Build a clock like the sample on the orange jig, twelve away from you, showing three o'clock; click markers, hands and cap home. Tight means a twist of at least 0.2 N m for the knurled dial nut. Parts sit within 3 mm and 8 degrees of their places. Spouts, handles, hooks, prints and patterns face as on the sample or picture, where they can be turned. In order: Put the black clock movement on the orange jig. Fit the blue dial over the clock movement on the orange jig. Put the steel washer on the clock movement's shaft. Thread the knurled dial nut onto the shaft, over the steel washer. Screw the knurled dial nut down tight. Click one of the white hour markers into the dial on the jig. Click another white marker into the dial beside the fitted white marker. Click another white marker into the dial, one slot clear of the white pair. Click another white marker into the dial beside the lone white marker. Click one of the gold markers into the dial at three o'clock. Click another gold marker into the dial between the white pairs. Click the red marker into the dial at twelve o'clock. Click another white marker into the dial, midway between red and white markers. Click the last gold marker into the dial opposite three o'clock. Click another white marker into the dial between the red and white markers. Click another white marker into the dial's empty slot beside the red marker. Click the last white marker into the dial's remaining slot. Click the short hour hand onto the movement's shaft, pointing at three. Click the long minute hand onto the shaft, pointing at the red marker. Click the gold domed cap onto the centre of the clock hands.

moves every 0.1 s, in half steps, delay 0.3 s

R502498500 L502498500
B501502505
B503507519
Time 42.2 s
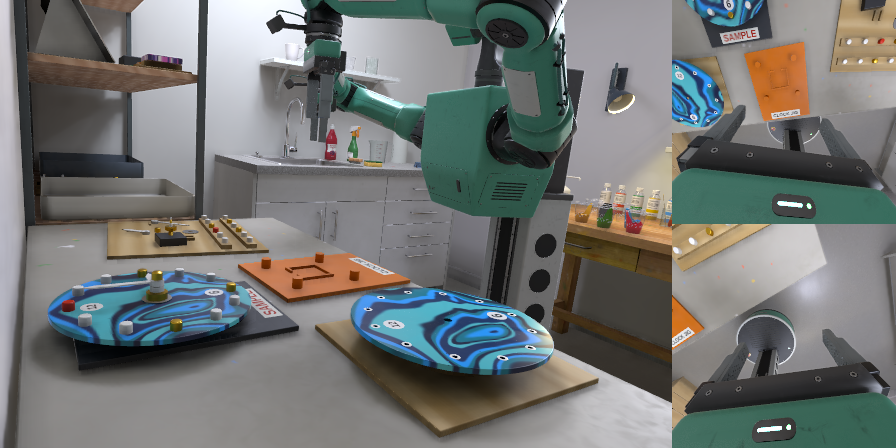C511 R485508597500600500477500597110e506467686 L487495480500600500476500597110e556452417

B505513538
B507519553
B509522561
B509523563
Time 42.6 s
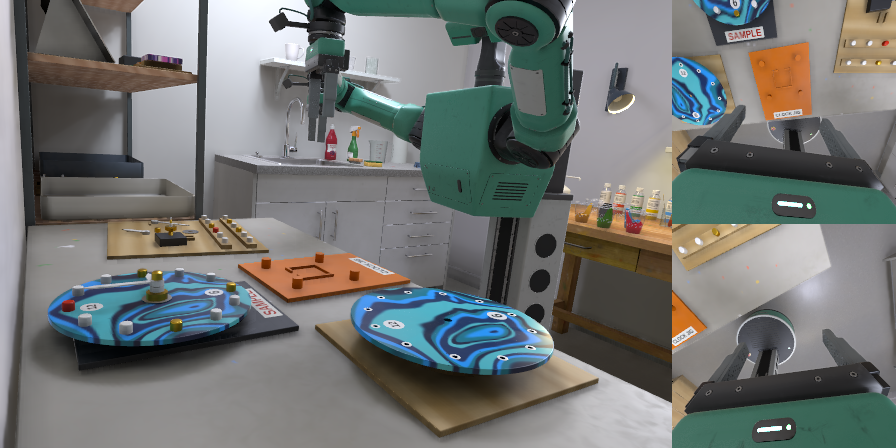C511 R483508591500600500474500596110e503467683 L490494475500600499473501596110e558452415

B508521559
B506516547
B504510529
hold
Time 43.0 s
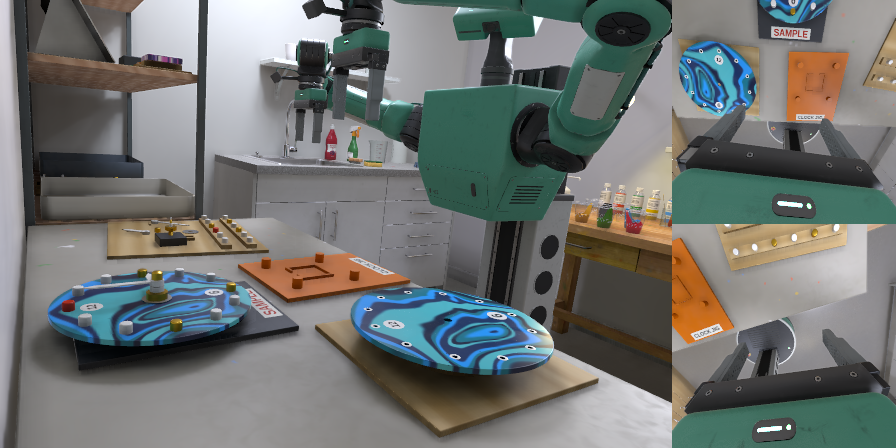C511 R479508558500600500457500590110e483467655 L505495444500600500457500590110e582452400

hold
hold
hold
hold
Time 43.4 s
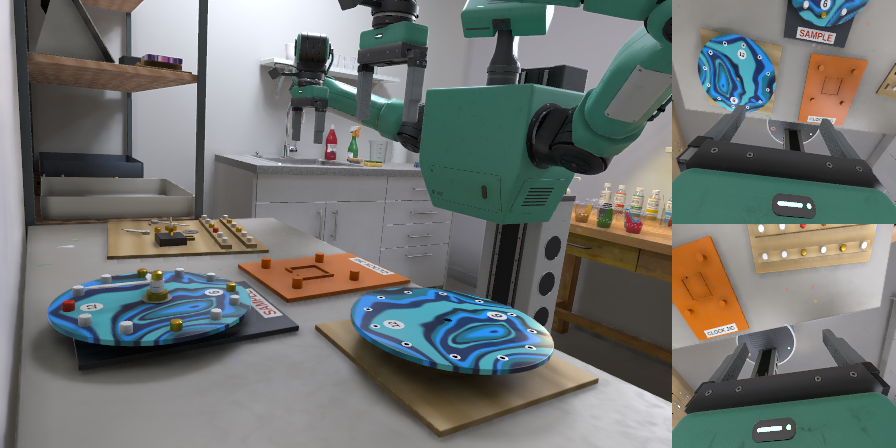C511 R479508546500600501451499587110e474467638 L514495434500600500450499587110e597452394

hold
hold
hold
R492504498500506500464 L508504494500506500460
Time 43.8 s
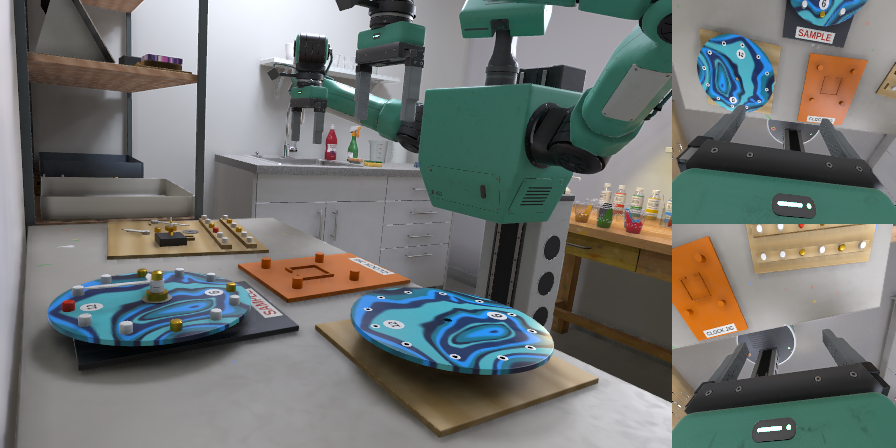C511 R479508546500600500451500587110e474467638 L513495435500600500450500587110e597452394

R482510493500512500500 L513512483502512502500
R465520483500522500500 L523526469502522502500
R451528476500532500500 L530534457504530502500
R443532474500538500500 L536540449504534504500
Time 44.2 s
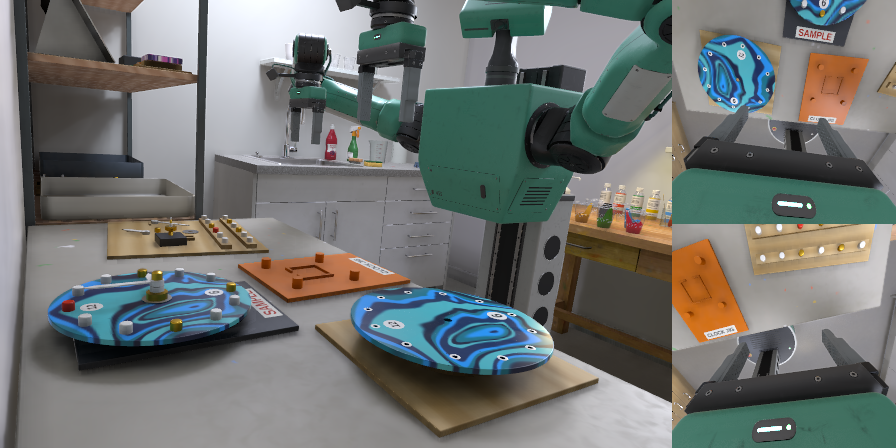C511 R478509546500600500453500588097e474467638 L514495434500600500453500588091e597453394

R441534474500538502500 L538542447504536504500
R441532474500538502500e485504473 L538542447502536504500e555540480
R439534476500538502500e485502471 L538542449502538504500e553536484
R439532474498538502500e485504469 L538542449502538504500
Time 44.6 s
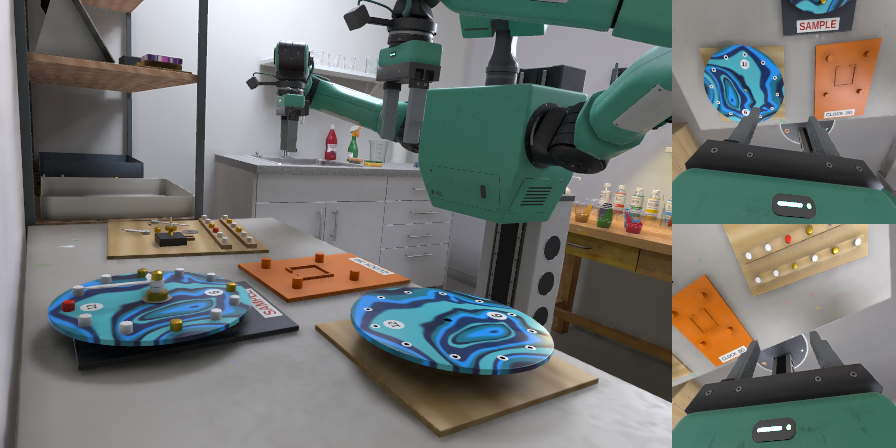C511 R467515541501600500475500597074e472469634 L520503425498600503473496596070e605460389

R439534474498538500500 L538542449504538504500
R439534474500538500500 L536542449504536506500
R439534476500538502500 L536542449502536506500
R439532474500538502500 L536540449502538506500
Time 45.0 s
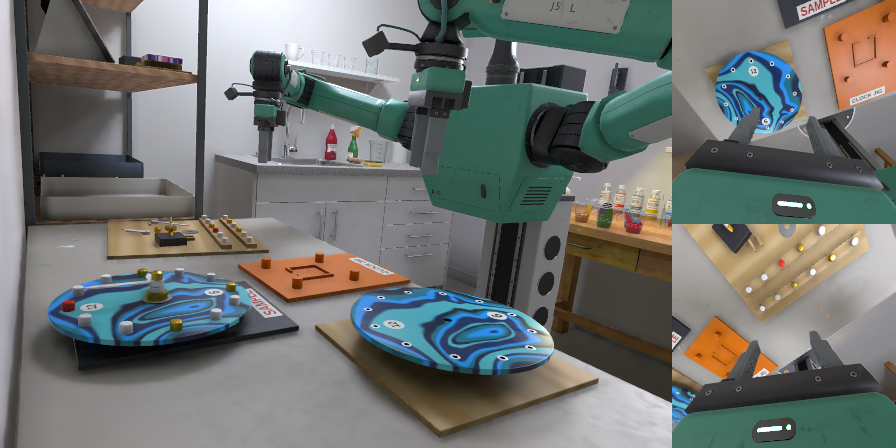C511 R454522536500600500502500600074e469470629 L528512414496600506500494600070e617469385

R441532476498538502500 L538540449502538506500
R439534476498538500500e486508458 L538542449502536506500
R439534474500538500500 L536542449500536506500
R439532474500538502500 L536542449500536506500e542518504
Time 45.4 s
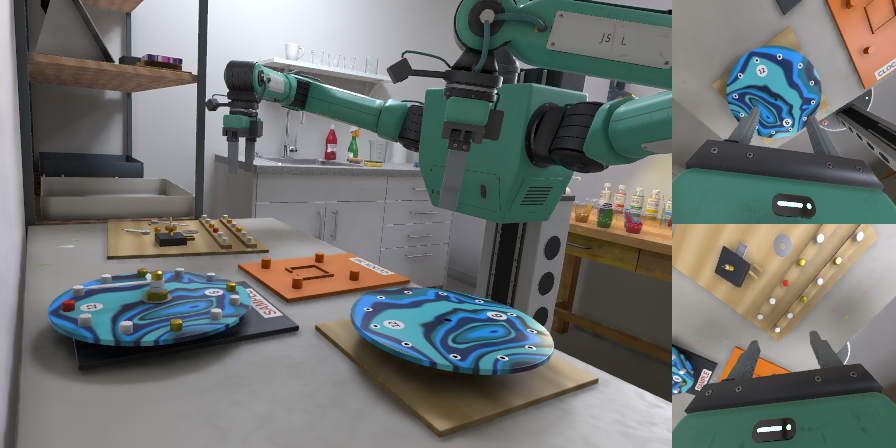C511 R441530530500600501530499595074e465472621 L535521402494599510527492596070e629477384

R439534476500538502500 L536540449500538508500
R439532476498538502500 L536540449500538508500
R439534476498538500500 L536540451500536508500
R439534476500538500500 L536542449500536508500
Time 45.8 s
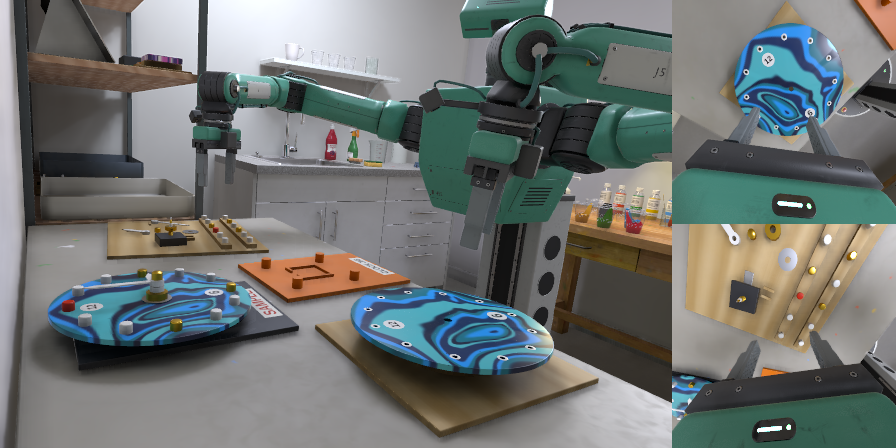C511 R430536525500600501552499585074e463474612 L542530393493599512549493587070e639483384

R441534476500536502500 L536542451500536508500
R447532478500532502500 L534544451500536508500
R455530484500526502500 L532546455500534508500
R474526491498516502500 L525548467500526506500
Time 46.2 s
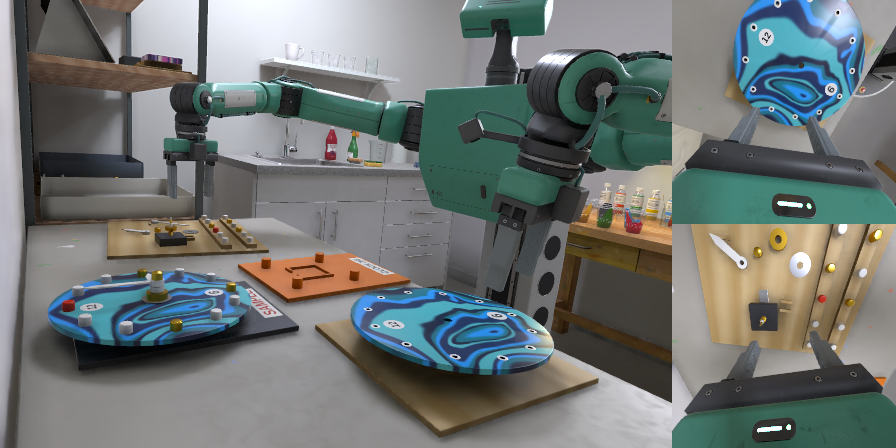C511 R417544520501600500574499568074e460479602 L550539381491598515570496571070e647487386

R488520496498508502500 L517548479500516504500
L508538494
R500502502 L502524500
R502498502500500500500
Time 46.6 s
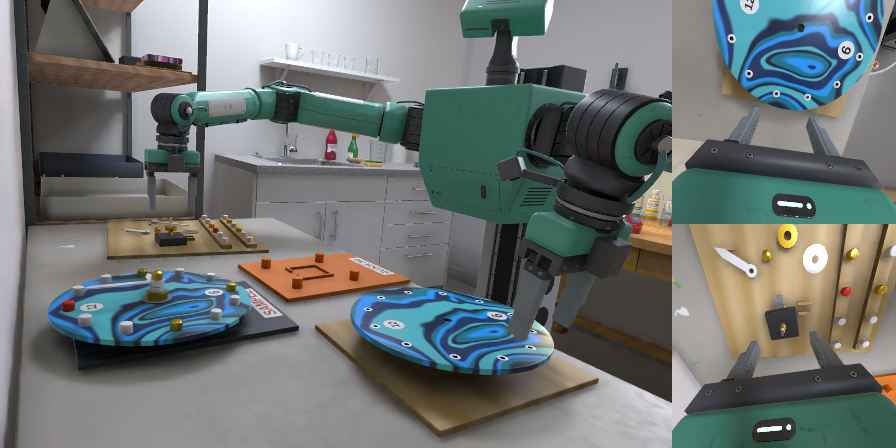C511 R407551515500600500585500552074e459483593 L556550371490598518586499551070e652490387

L500500502
hold
hold
hold
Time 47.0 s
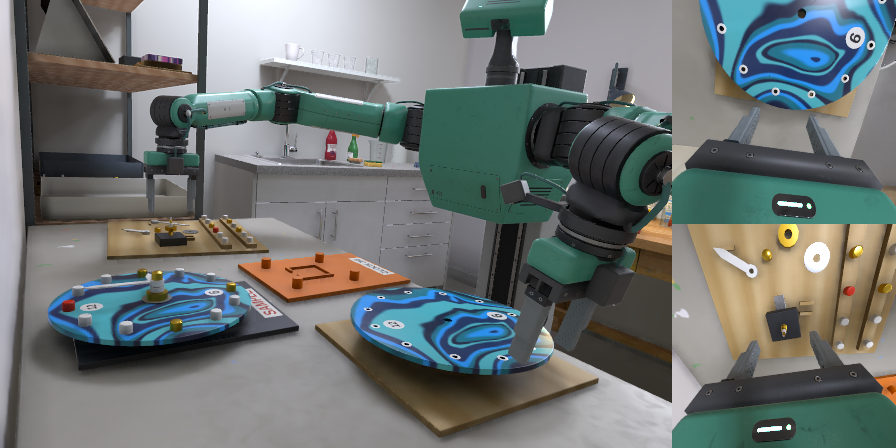C511 R407552515500600500586500551074e459484592 L557555370490598519587500550070e652491387

hold
R502498506 L502494504
L502494506
hold
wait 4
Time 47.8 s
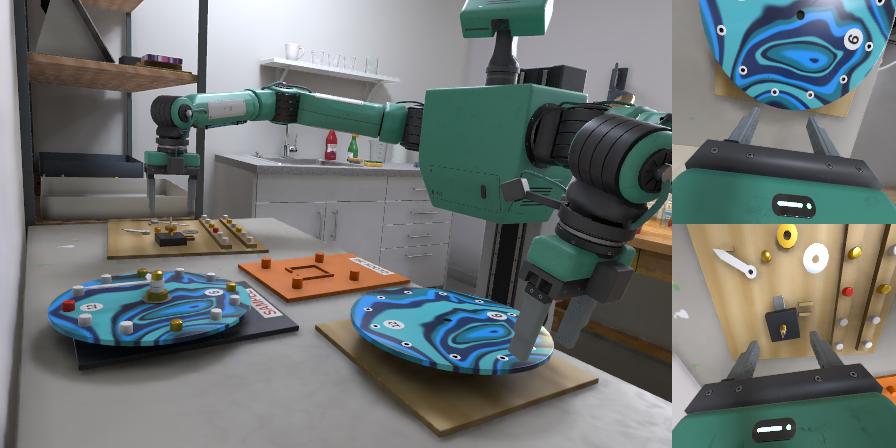C511 R407552516500600500586500551074e459483593 L557555371490598518587500550070e652491387

hold
R502510502
R502524500
R502544500500498500500
R500554500
R500554500
R500544500
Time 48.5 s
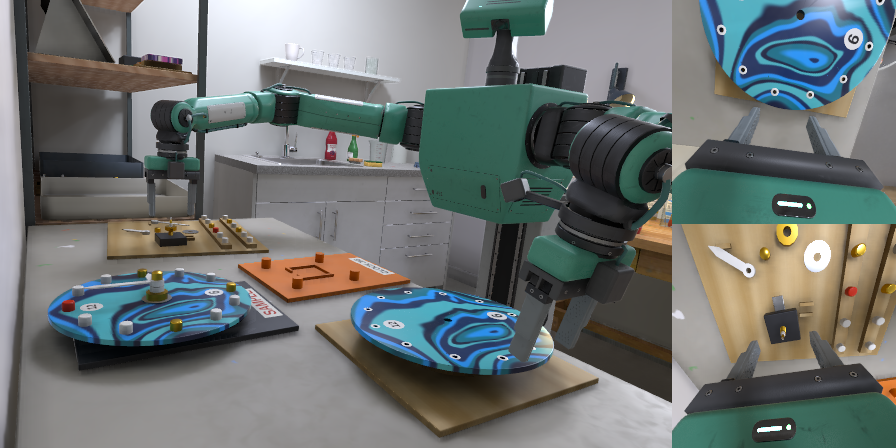C511 R407555515500600500586500551074e459485592 L557555371490598518587500550070e652491387

R502534500
R502524502e500510488
R502510502 Le494494500
hold
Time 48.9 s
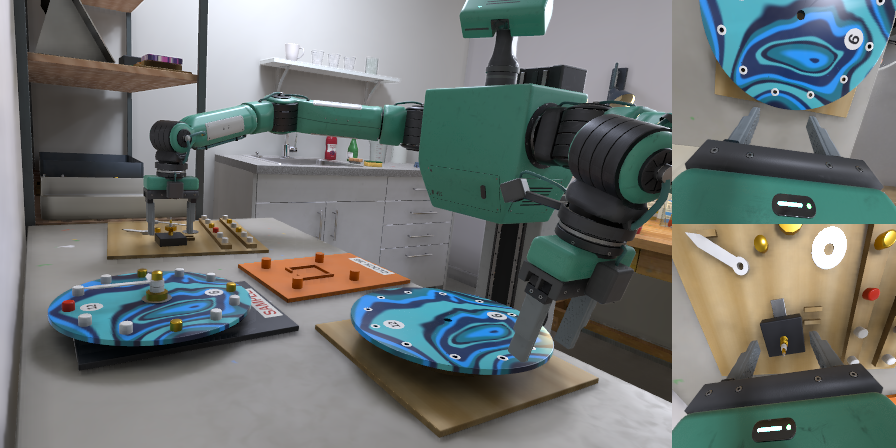C511 R407566515500600500585500552074e459490591 L557555371490598518587500550070e652491387

L500496502
R500500504500500500460
R500500504500500500460
R502498502500500500460
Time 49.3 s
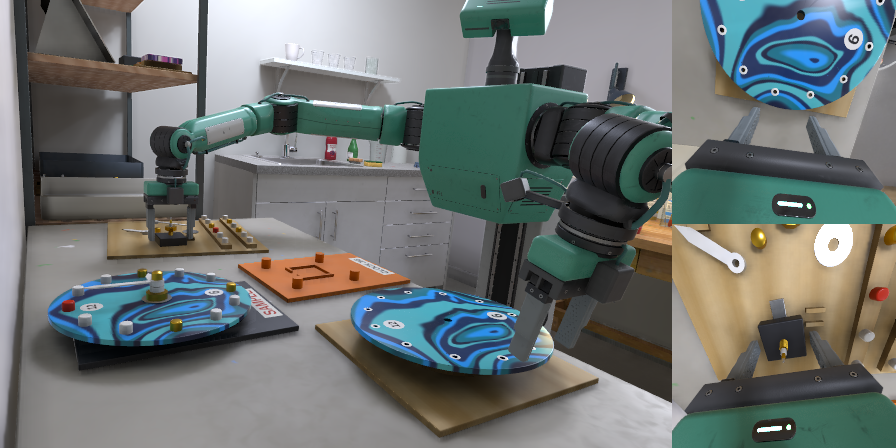C511 R407568515500600500585500552074e459491590 L557555371490598518587500550070e652491387

R502498502500500500490
R502496502498500500490
R500486502498500500490
R500470504
R502444502500498500500
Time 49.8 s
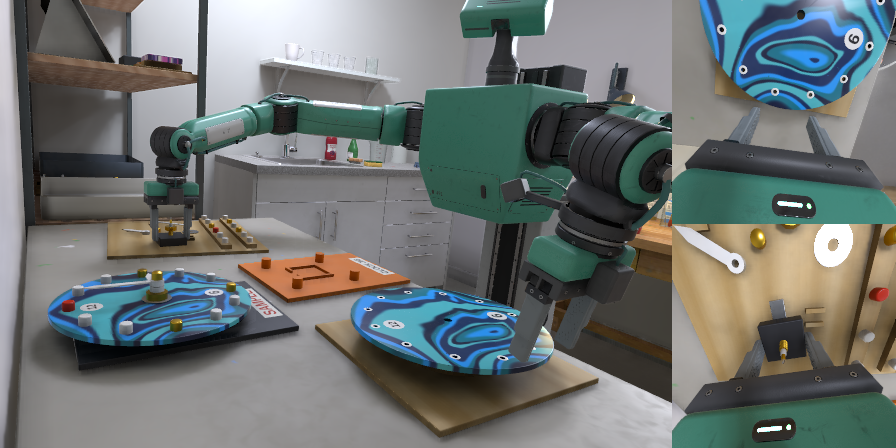C511 R407569515500600500585500552059e459491590 L557555371490598518587500550070e652491387

R508422500500496500500
R524420491500488500500
R543434482500478500500
R557462476500468500500
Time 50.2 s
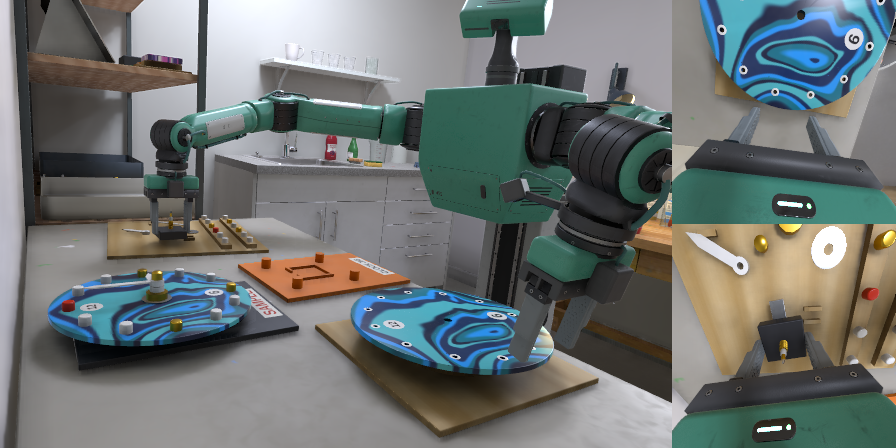C511 R407563515500600500585500552059e459488591 L557555371490598518587500550070e652491387

R565484474500464500500
R569496471500462500500
R569498469500462498500
R569498469500460498500
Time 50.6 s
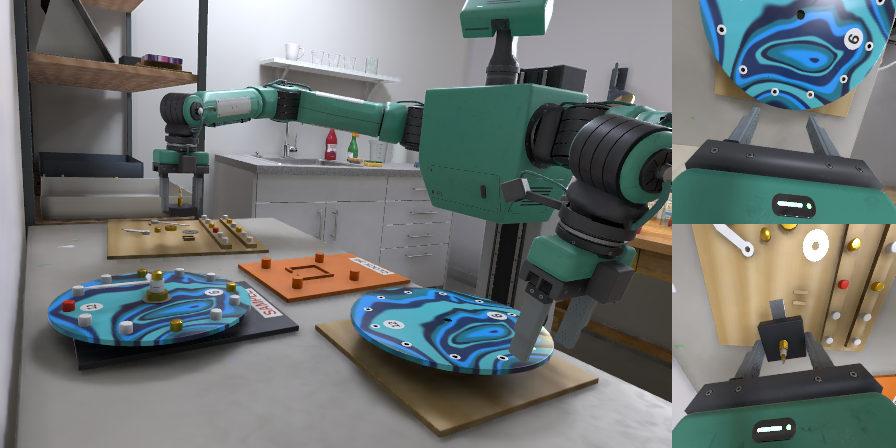C511 R415550511499600500577501564059e459482593 L557555371490598518587500550070e652491387

R569498471500462500500e499494480
R569498471500462500500e501490482
R571498469500462500500
R569498469500462500500
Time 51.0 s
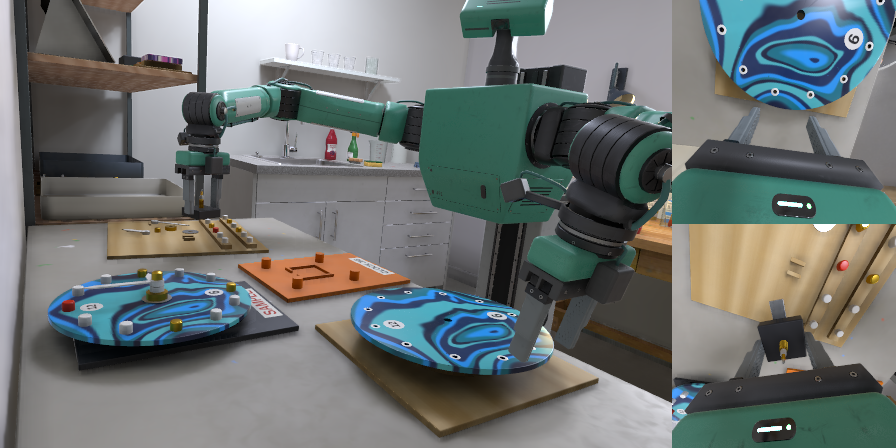C511 R429549504500600500556500583059e459481592 L557555371490598518587500550070e652491387

R569498469500462500500
R569498471500462498500
R569498471500460498500
R569498471500462500500
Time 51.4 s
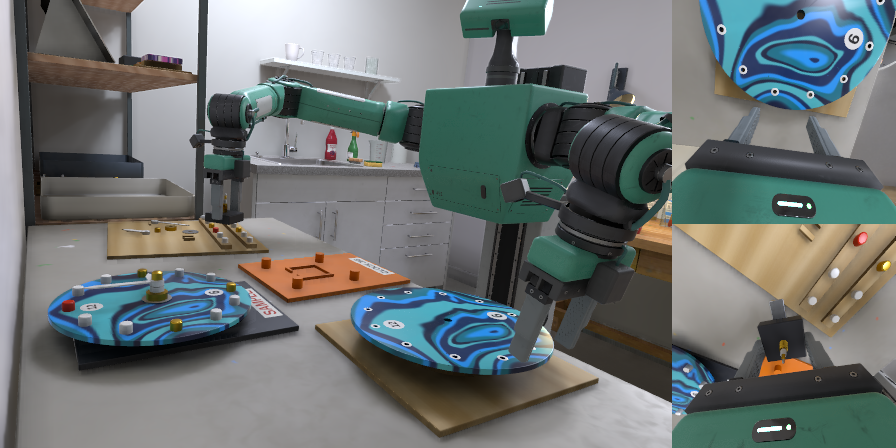C511 R443549498499600500531500595059e460479589 L557555371490598518587500550070e652491387

R569498471500462500500
R569498471500462500500
R567498469500462500500
R567500471500462500500e506494458
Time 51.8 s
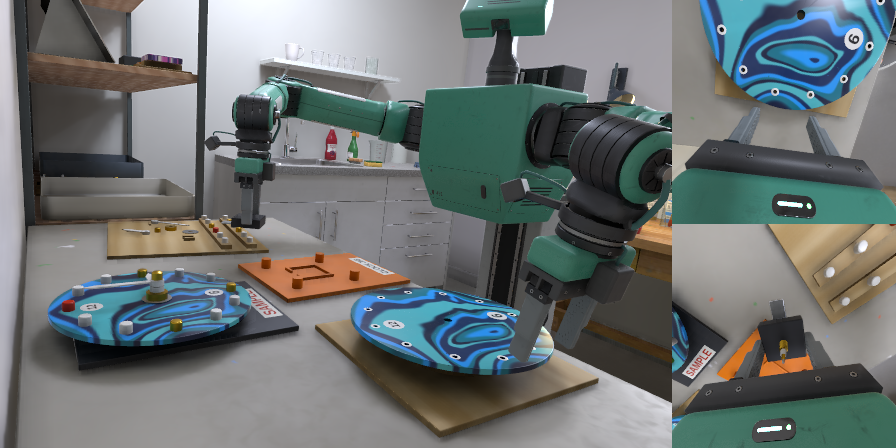C511 R458549491500600500503500600059e460479584 L557555371490598518587500550070e652491387

R569498471498462498500
R569500471498462498500
R567504471500464500500
R559522474500468500500
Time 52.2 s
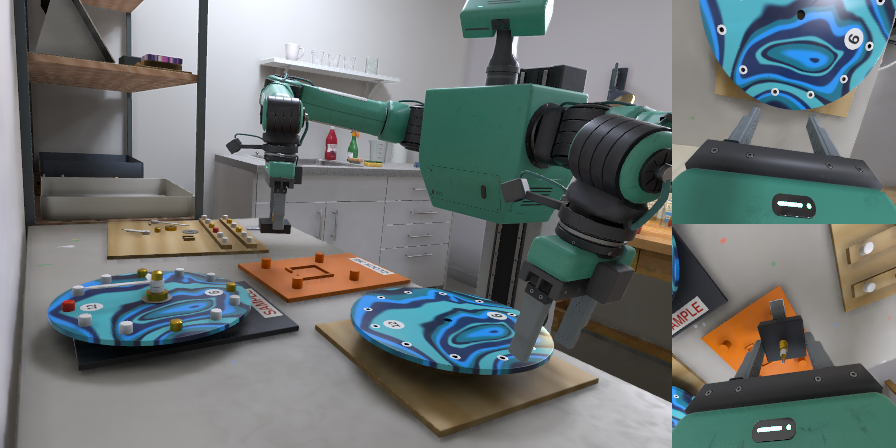C511 R472550484500600500475499597059e461479576 L557555371490598518587500550070e652491387

R547540480500474500500
R528554489500484500500
R512556498498492500500
R502542502
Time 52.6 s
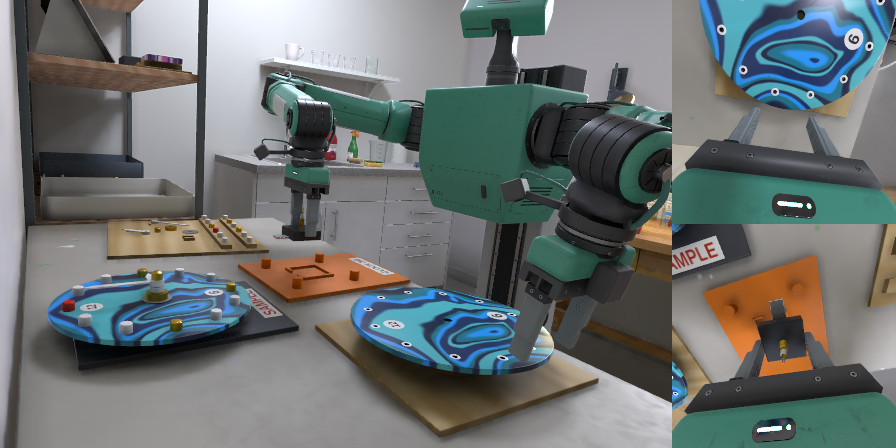C511 R486551478500600500451500587059e462480567 L557555371490598518587500550070e652491387

R500526504
R500510502
hold
hold
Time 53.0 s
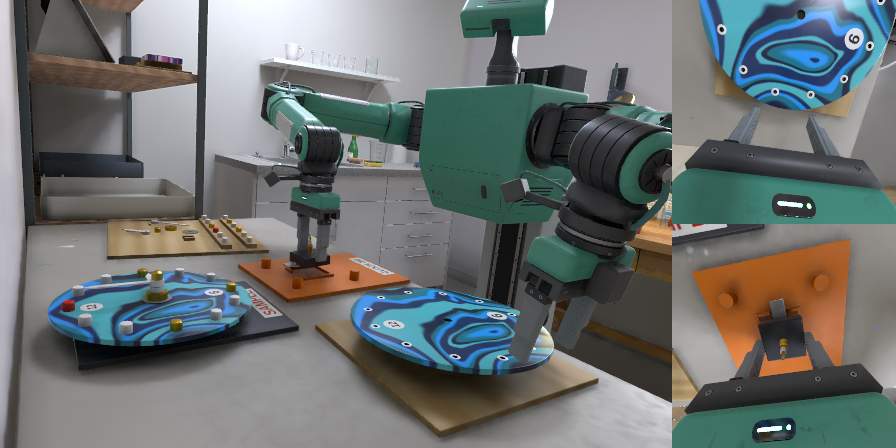C511 R489563476500600500444500583059e463486564 L557555371490598518587500550070e652491387

hold
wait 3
R502500500496500500500
R502502496492500502500
R502504496492502502500
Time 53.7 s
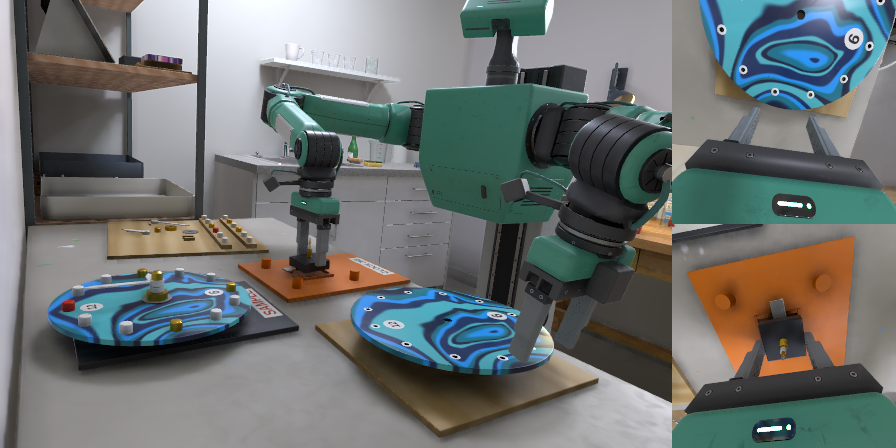C511 R489564476500600500444500583059e463487563 L557555371490598518587500550070e652491387

R502504498492502502500
R502506500
R500506502
R500508506
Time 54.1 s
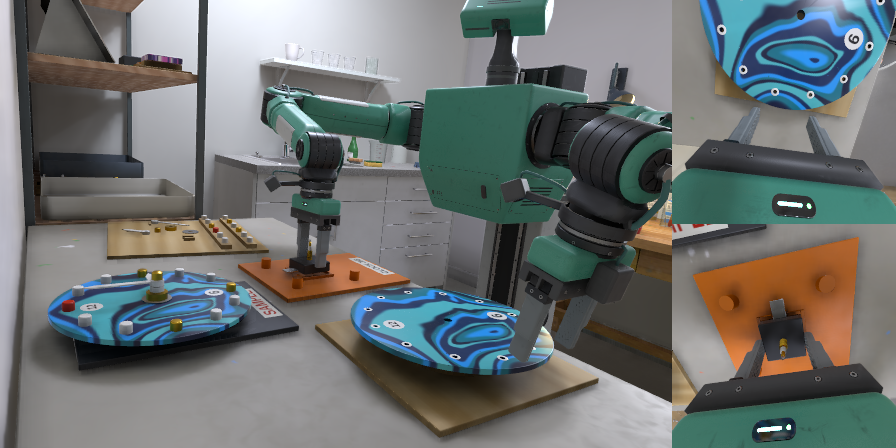C511 R489565475499600496445503583059e462487564 L557555371490598518587500550070e652491387

R500508508
R502508508504500496500
R502510506508500496500
R502512504508500496500
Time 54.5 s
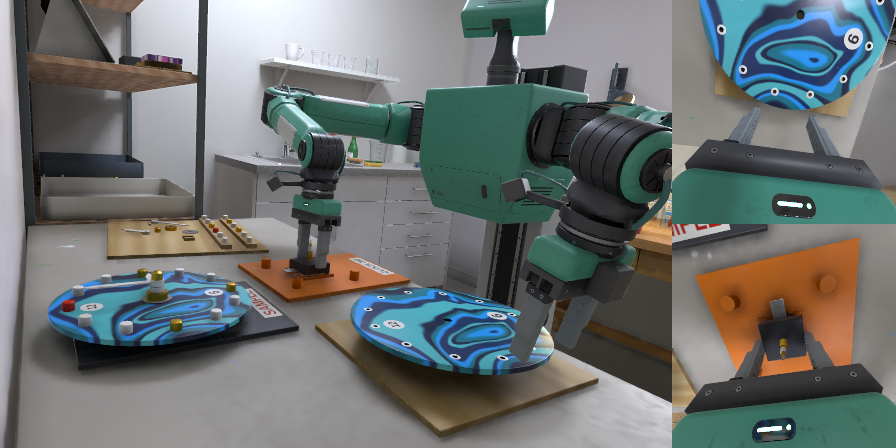C511 R489565475497600493445504583059e462488565 L557555371490598518587500550070e652491387

R502514502508500494500
R502516502
R500516502504500494500
hold
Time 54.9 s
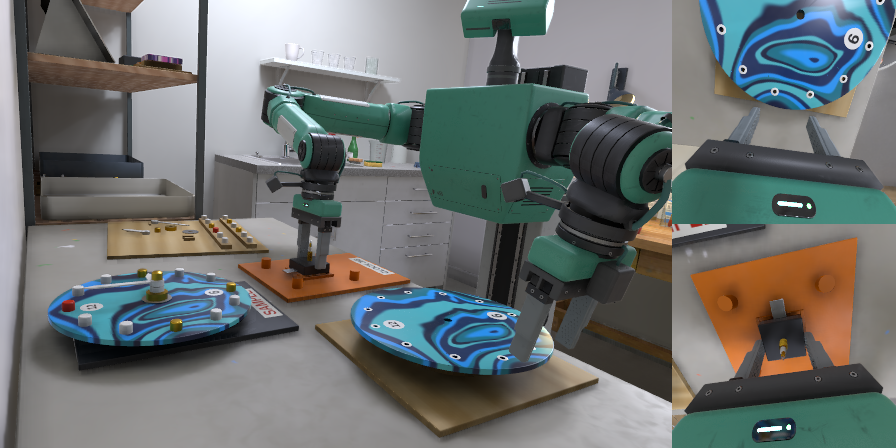C511 R489565475497600498445501584059e463487563 L557555371490598518587500550070e652491387

R500514504
hold
hold
R500508504
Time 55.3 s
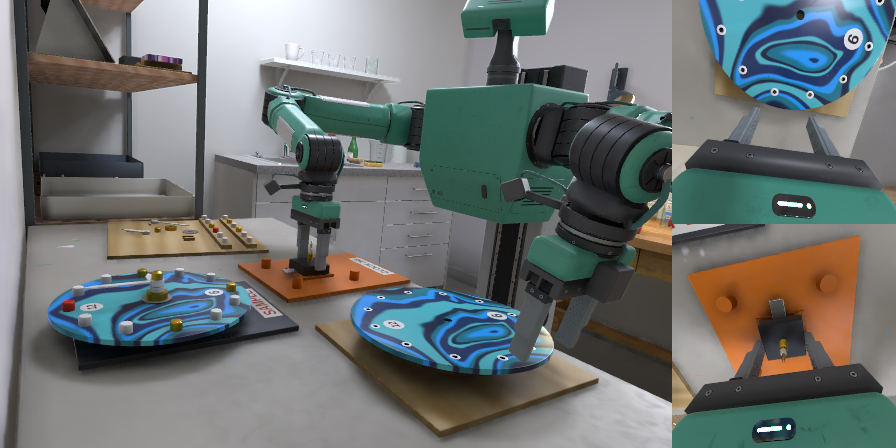C511 R489566475499600499445500584059e463488562 L557555371490598518587500550070e652491387

R500506504
R500502504
hold
R498500504
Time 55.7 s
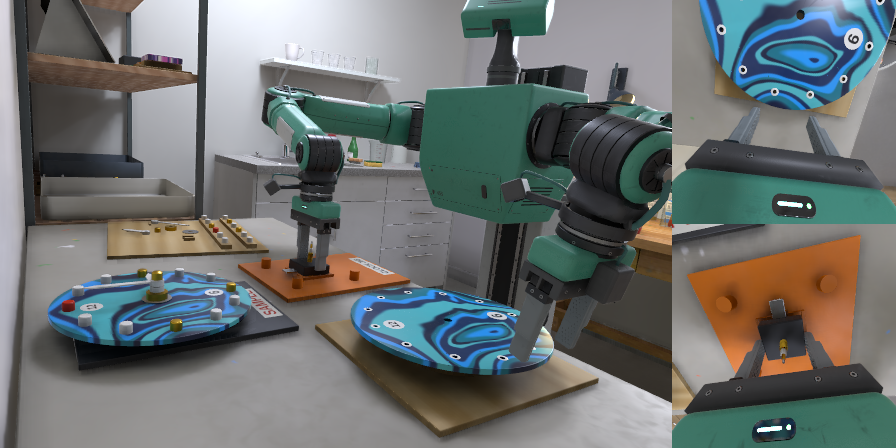C511 R489566475499600499445500584059e463488562 L557555371490598518587500550070e652491387

R498500502
R500500500
hold
R506500500
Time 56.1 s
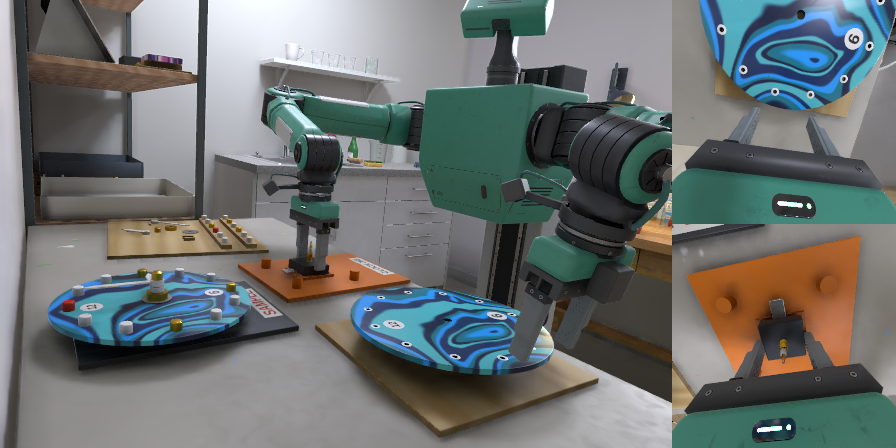C511 R489566475500600500445500584059e463488562 L557555371490598518587500550070e652491387

R508500502
R508502506
R506502506
R502500508
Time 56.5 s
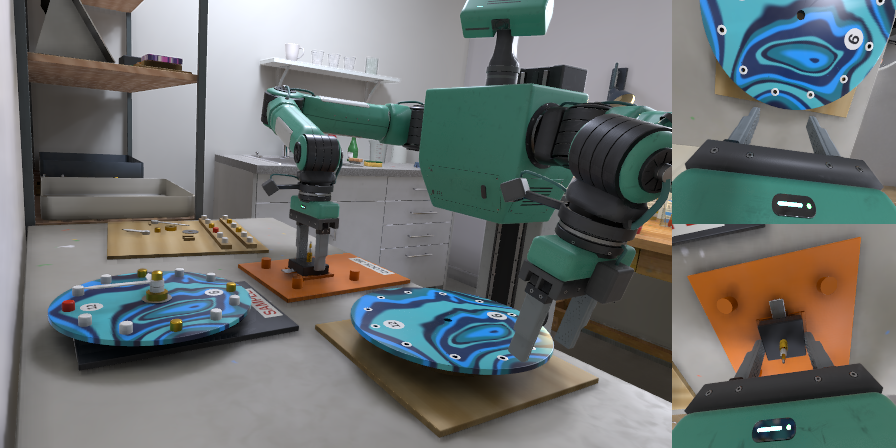C511 R489566475500600500445500584059e463488562 L557555371490598518587500550070e652491387

R500500508
R496498506
R494498504
R494498500
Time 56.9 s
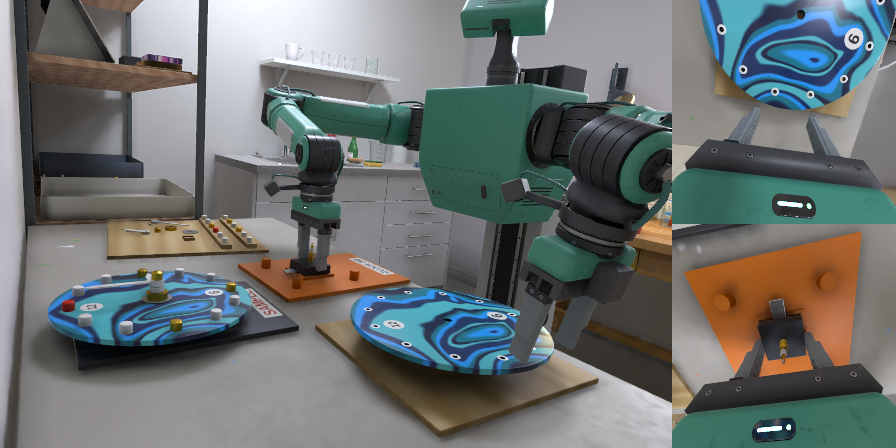C511 R490566476500600500445500584059e463488562 L557555371490598518587500550070e652491387

R494498498
R498498500
R500498500
hold
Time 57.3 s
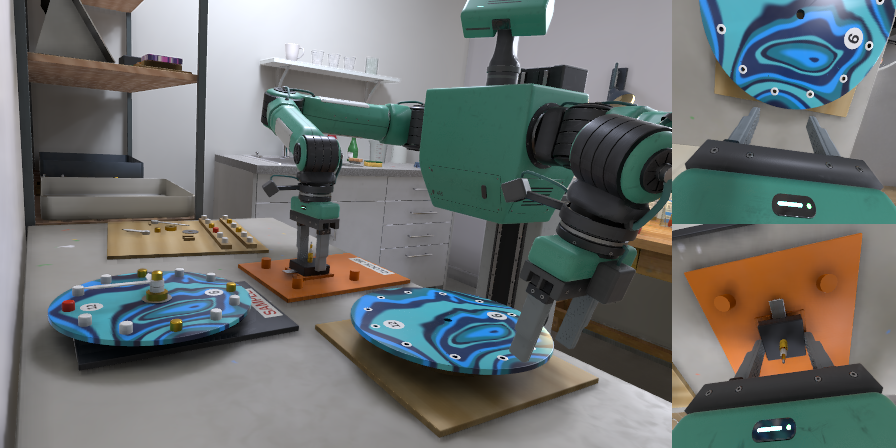C511 R490566475501600500445500583059e463489563 L557555371490598518587500550070e652491387

hold
R500500502
R500502502
R500504502
R500504502
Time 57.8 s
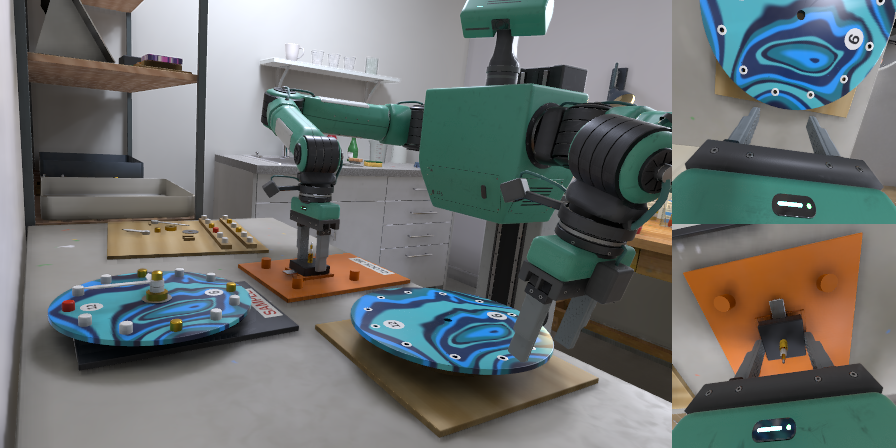C511 R490567475501600500445500583059e463489562 L557555371490598518587500550070e652491387

R500504502
hold
hold
R500502502
hold
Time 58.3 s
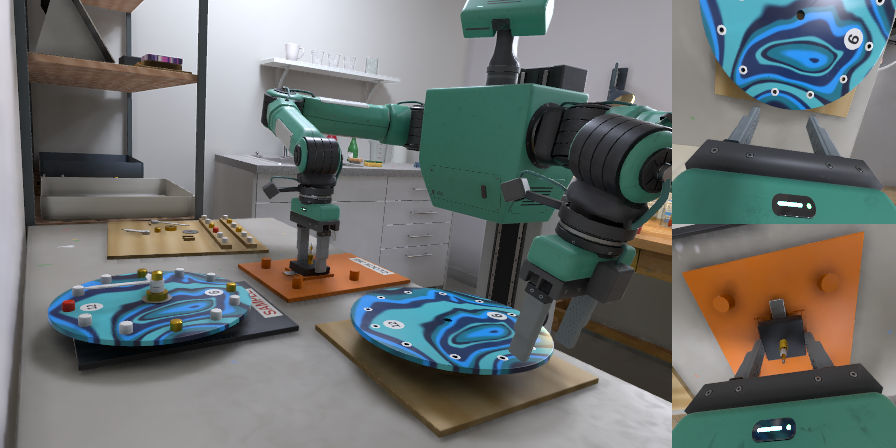C511 R490567475501600500445500584059e463489562 L557555371490598518587500550070e652491387

R498500500
R496500498e504494490
R498500496
R502500498
R504500500
R506500502
R506500506
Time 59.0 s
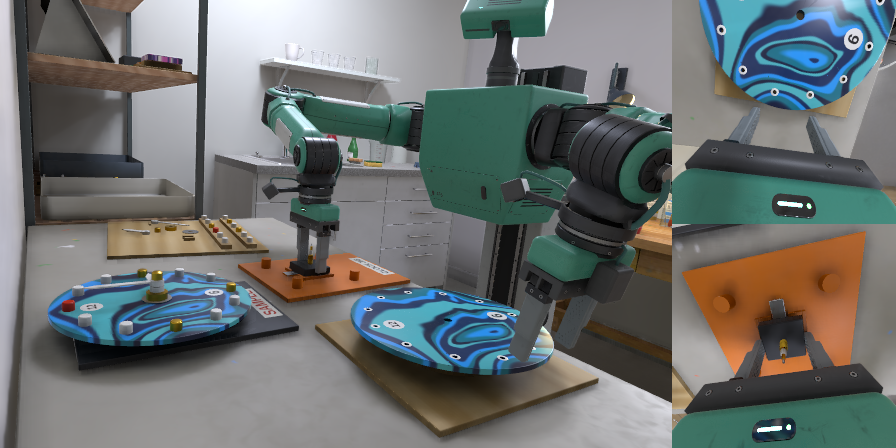C511 R490567475501600501445500583059e463488561 L557555371490598518587500550070e652491387

R504500508
R500500508
R496500508
R494500504
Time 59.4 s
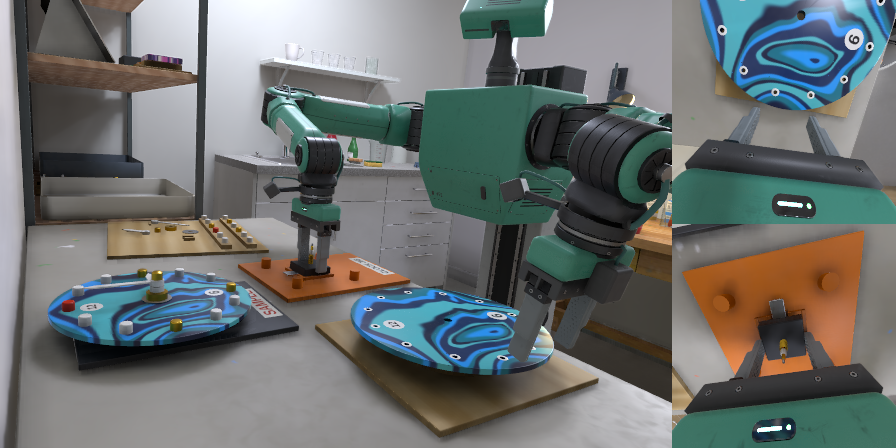C511 R490567475500600500445500584059e463488562 L557555371490598518587500550070e652491387

R494500502
R494500498
R496500496
R500500498
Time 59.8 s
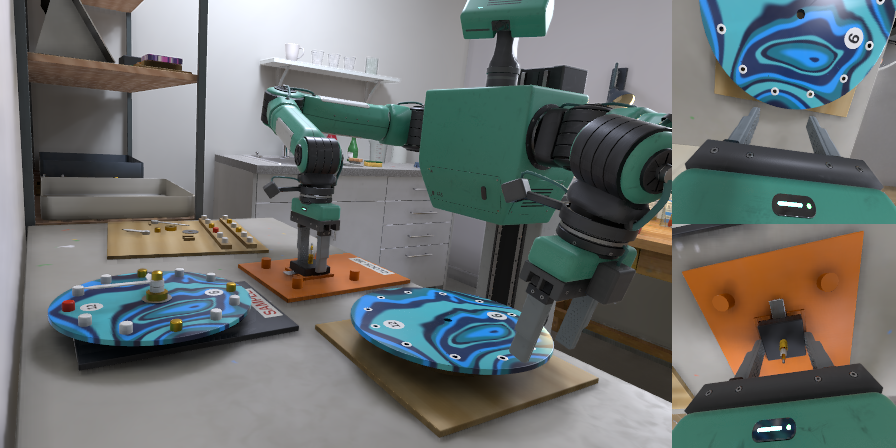C511 R490567476501600500445501583059e463488562 L557555371490598518587500550070e652491387

R500500502
hold
R500500504
hold
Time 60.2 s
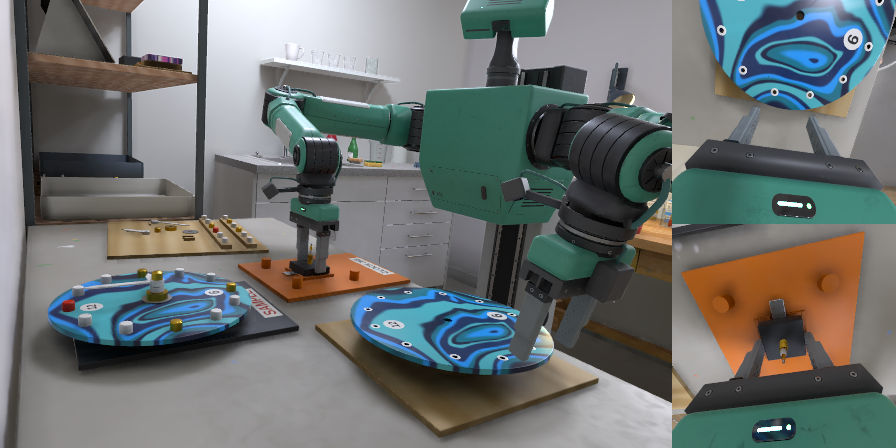C511 R490567475501600501445500583059e463488562 L557555371490598518587500550070e652491387

hold
R500500500
R500500498
R502500498
R502500500
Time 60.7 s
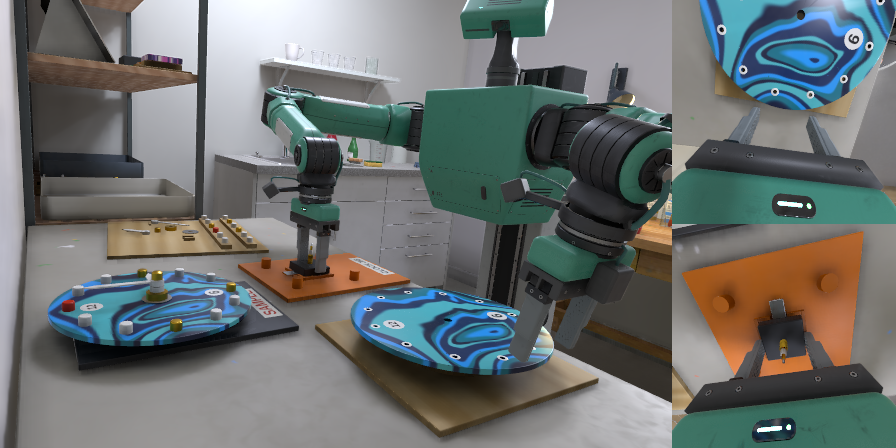C511 R490567475501600500445500584059e463488562 L557555371490598518587500550070e652491387

R504500502
R504500504
R502500506
R500500506
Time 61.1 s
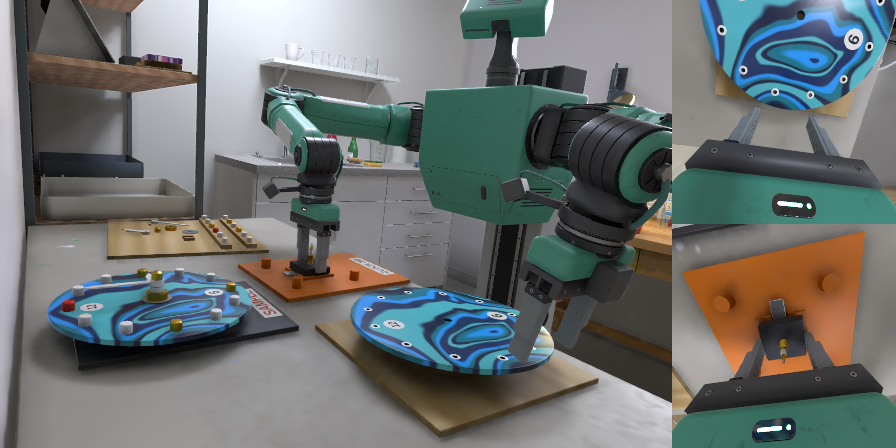C511 R490567475501600500445500583059e463488561 L557555371490598518587500550070e652491387

R498500506
R496500504
R496500502
R496500500
